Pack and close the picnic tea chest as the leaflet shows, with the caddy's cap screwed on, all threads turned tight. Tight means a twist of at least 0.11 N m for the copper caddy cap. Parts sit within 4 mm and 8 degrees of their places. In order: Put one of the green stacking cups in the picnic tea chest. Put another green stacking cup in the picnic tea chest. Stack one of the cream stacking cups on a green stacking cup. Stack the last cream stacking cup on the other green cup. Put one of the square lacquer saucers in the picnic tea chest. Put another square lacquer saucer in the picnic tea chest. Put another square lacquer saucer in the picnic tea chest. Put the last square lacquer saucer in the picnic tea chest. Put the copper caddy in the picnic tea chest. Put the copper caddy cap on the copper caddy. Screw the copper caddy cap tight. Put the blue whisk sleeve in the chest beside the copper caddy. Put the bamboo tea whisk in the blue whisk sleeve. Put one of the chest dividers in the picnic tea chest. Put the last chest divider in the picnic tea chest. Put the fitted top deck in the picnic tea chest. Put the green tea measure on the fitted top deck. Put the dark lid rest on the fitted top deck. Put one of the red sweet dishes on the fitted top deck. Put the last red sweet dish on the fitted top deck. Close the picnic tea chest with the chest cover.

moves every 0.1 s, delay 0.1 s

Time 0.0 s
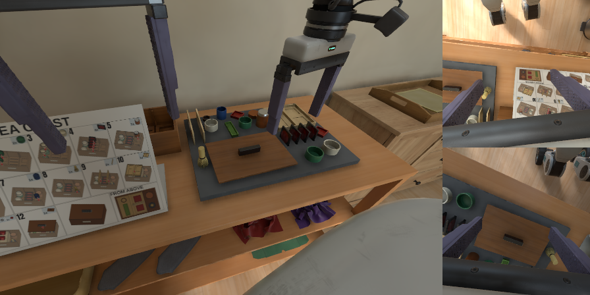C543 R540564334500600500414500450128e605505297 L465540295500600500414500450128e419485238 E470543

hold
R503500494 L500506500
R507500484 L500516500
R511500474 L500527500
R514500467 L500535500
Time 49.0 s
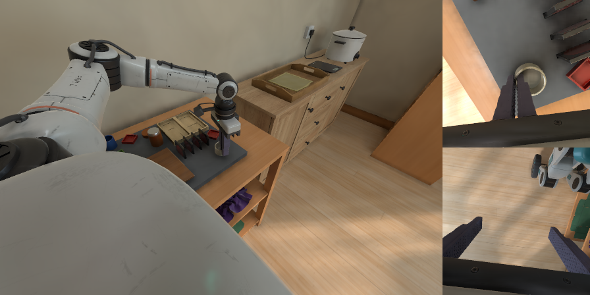C544 R589564191500600500435500576128e584526122 L501627368500600500457500590005e433538344 E549544

L500467500e496488498
L497462502500499500500
L486468513500497501500
L473477526500496501500
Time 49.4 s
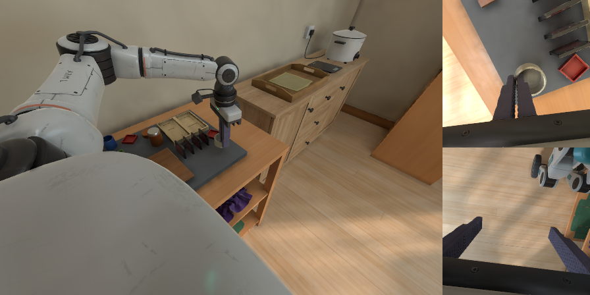C544 R589564191500600500435500576128e584526122 L500614368501600500456500590005e430534343 E549544

L465487533500495500500
L463493536500494500500
L462494536501494501500
L463492535501495501500
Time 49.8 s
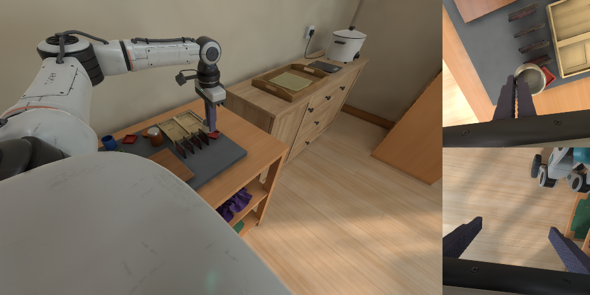C544 R589564191500600500435500576128e584526122 L487607382501600499449501586005e424535341 E549544

L466486533501495500500
L470481529501495500500
L477480522501497501500e502492500
L484483516500498501500
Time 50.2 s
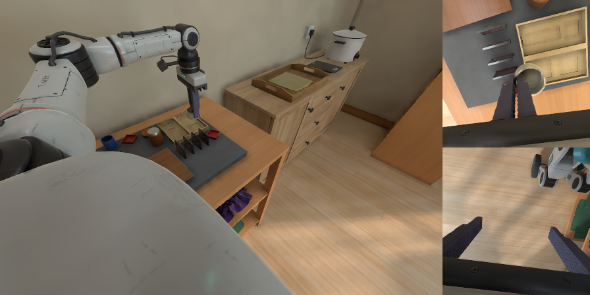C544 R589564191500600500435500576128e584526122 L472601396501600500443501582005e421536340 E549544

L492489509
L497497502
hold
hold
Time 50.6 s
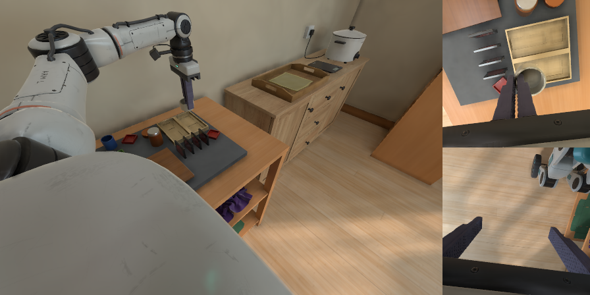C544 R589564191500600500435500576128e584526122 L467596400500600500441500581005e422533340 E549544

B501500500
B510500500
B524500500
B537500500
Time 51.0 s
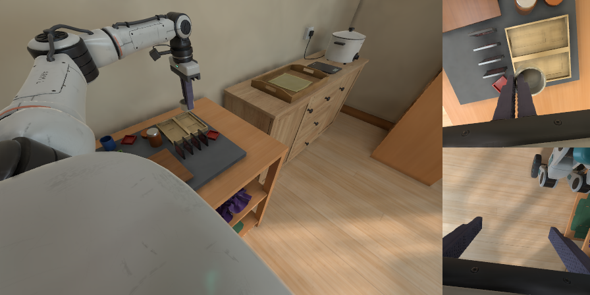C543 R589564191500600500435500576128e584526121 L467596400501600500441500581005e422534340 E549544

B542500500
B536500500
B521500500
B506500502
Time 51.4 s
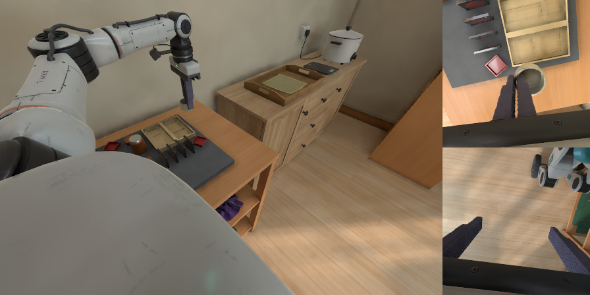C544 R589564190500600500435500576128e582526120 L467597400500600500441500581005e421533339 E549544

B499500508
B498500517
B499500526
L500501501500499500500 B500500534
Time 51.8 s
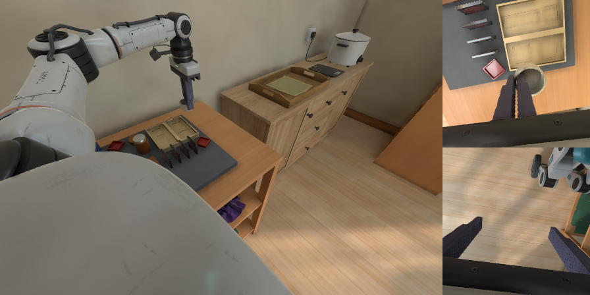C544 R589564191500600500435500576128e583526121 L467596400500600500441500581005e424533341 E549544

R500500501 L499500500 B500500541
L499500500 B500500549
L499500500 B500500556
B501500562
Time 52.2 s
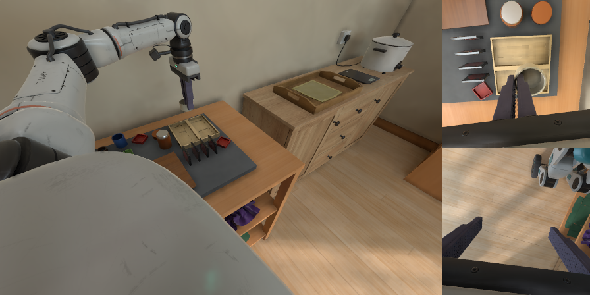C544 R589564191500600500435500576128e582526119 L467596400500600500441500580005e425533341 E549544

L499500500 B500500567
B500500571
B500500575
B500500578
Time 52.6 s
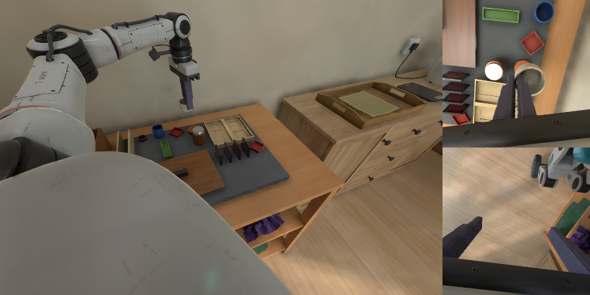C544 R589564191500600500435500576128e581526119 L467597400500600500441500580005e425534342 E549544

R500500501 L500500500 B500500580
B500500581
B500500581
B500500579
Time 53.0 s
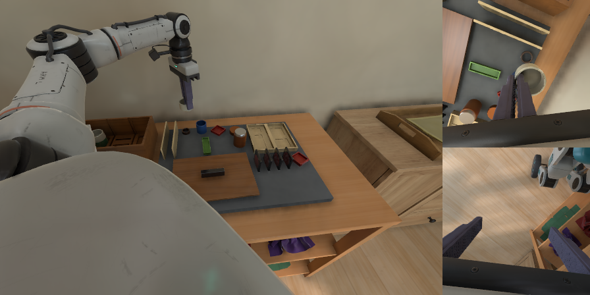C544 R589564191500600500435500576128e581525119 L467597400500600500441500580005e426534342 E549544

B500500577
B500500574
B500500571
B500500566
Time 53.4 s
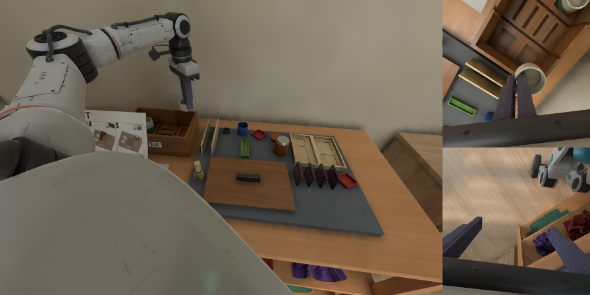C544 R589564191500600500435500576128e581525119 L467597400500600500441500580005e425534341 E549544

B500500560
R500500499 B500500554
B500500547
L501499500 B500500539
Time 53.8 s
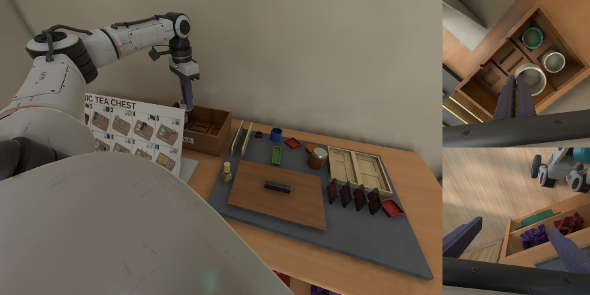C544 R589564191500600500435500576128e582525120 L467597400500600500441500580005e424534341 E549544

B500500531
L501500500 B500500524
B500500515
R500500499 L501500500 B500500506
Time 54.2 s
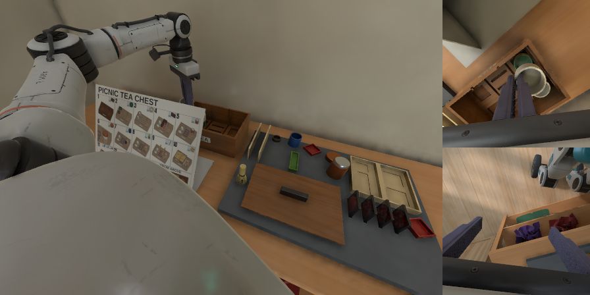C544 R589564191500600500435500576128e583526121 L467597400500600500441500580005e423533340 E549544

hold
hold
hold
L500500500
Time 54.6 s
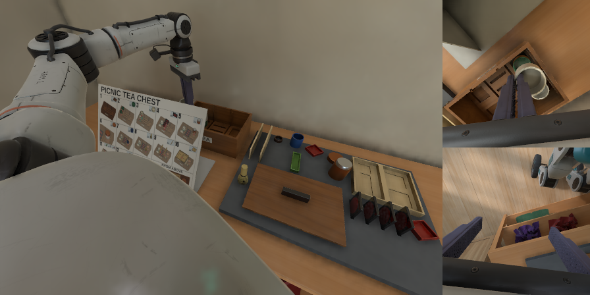C544 R589564191500600500435500576128e584526122 L467596400500600500441500580005e422533340 E549544

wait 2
L504507499500501500500
L508515497
L507523498500501500500
L503529499
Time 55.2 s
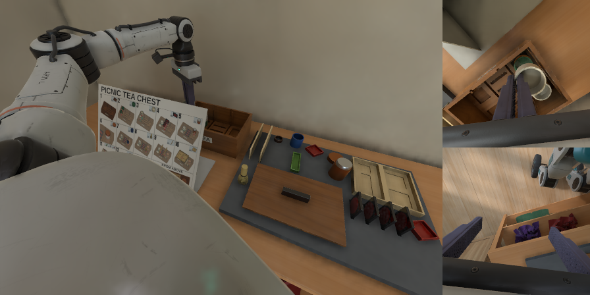C544 R589564191500600500435500576128e584526122 L469600400500600500441500581005e423534340 E549544

L500535500
L499537500
L500532500
L500524500
